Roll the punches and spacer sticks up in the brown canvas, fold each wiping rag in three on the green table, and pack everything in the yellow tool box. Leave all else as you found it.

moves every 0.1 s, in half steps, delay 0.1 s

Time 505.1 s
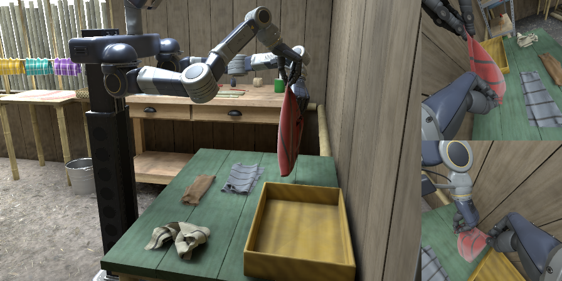C518 R563551566499600505600501507000t517544624i521556627m505550626r487547622l472549609e487543519 L569586587475597505496493600000t515463625i521450626m504450626r488453621l472451609e527547661

L496498501
Lm501510495
hold
hold
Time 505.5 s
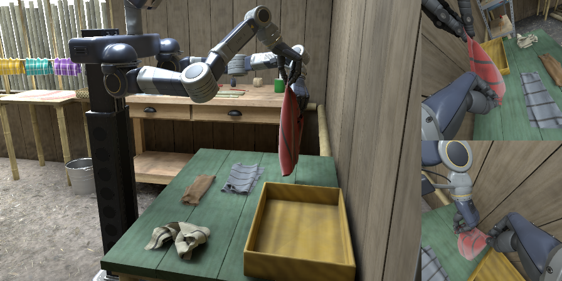C518 R563551566499600505600500507000t517544624i521555627m505550626r487547622l472549609e487543519 L568585587476597504497495600000t515463625i521450626m504450626r488453621l472451609e527547662

L497498500500500500500
hold
L497502503
hold
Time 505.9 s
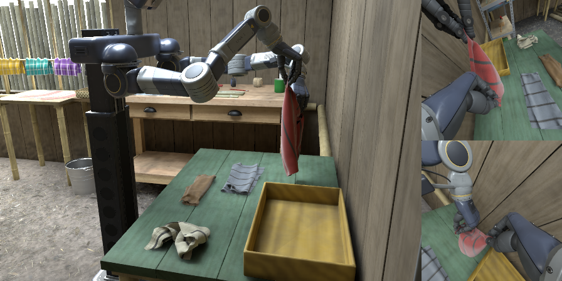C518 R563550566499600505600500507000t516544624i521555627m505550626r487547622l472549609e487543519 L568584586476597504497495600000t515463625i521450626m503450626r488454621l472451609e527547662

L497498500500500500500
hold
hold
hold
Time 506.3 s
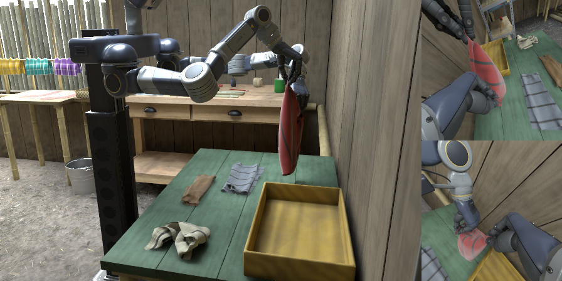C518 R563550565499600505600500507000t516544624i521555627m505550626r487547622l472549609e487543519 L568584586476597503497496600000t515463625i521450626m503450626r488454621l472451609e527547662

hold
Lt503475490i498512495m501507496r500499500l500498500
Lt501490495i499500499m501496498r499490501l499490501
Lt500506499i500487500m500486500r499483502l499484501
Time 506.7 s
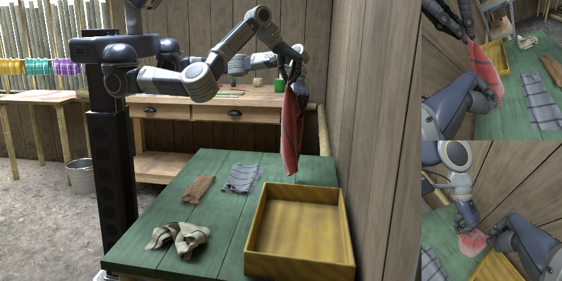C518 R563550565499600505600500507000t516544624i521555627m505550626r487547622l472549609e487543519 L568584586476597503497496600000t515463625i521450625m503450626r488453621l472450609e527547661

Lt500511499i501483500r500481501l500483500
L497502503t501513500i501482498m500486499r501486499
Lt500508500i500490499m500492499r501492499l501494499
Lt500502500i500497500m500496499r500497500
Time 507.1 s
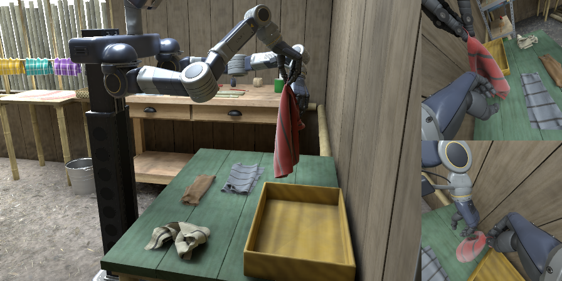C518 R563550565499600505600500507000t516544624i521555627m505550626r487547622l472549609e487542519 L568584586476597504497495600025t515473624i521433625m504434625r488433621l472432609e527547662

Li500501501m500500501r500500501
hold
Lm500501500r500501500
hold
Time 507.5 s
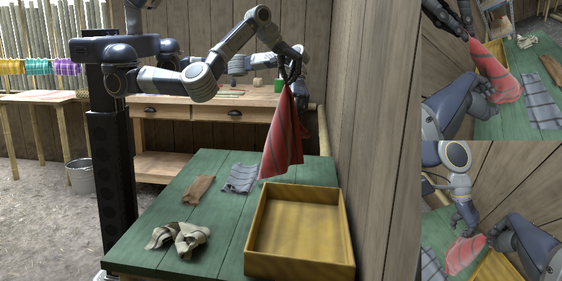C518 R563550565499600505600500507000t516544624i521555627m505550626r487547622l472549609e487543518 L568584586476597504497495600026t515474624i521433626m504432626r488432622l472431609e527547661

hold
hold
L499510511
L504520523
